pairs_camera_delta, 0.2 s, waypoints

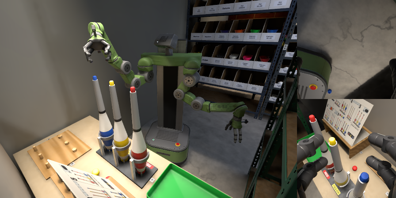R -242 -205 717, 24 78 -58, -97 16 -20, 58, tips 18 -37 146, 18 37 146, -18 37 147, -18 -37 147. L 676 287 1194, 4 89 45, 1 45 -89, 126, tips 18 74 147, 18 -74 147, -18 -74 147, -18 74 147. Base. Camera 1341, -5 -89 -45

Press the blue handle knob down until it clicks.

R: position x=-4 y=+2 z=+1 rotation rx=+0.1 ry=+0.0 rz=-0.1 grip=+1 thumb thumb_x=+0 thumb_y=+0 thumb_z=+0 index index_x=+0 index_y=+1 index_z=+0 middle middle_x=+0 middle_y=+0 middle_z=+0 ring ring_x=+0 ring_y=+0 ring_z=+0 | L: position x=-1 y=-1 z=-1 rotation rx=+0.0 ry=+0.1 rz=-0.1 | base forward=-34 left=+25 turn_left=+5.1
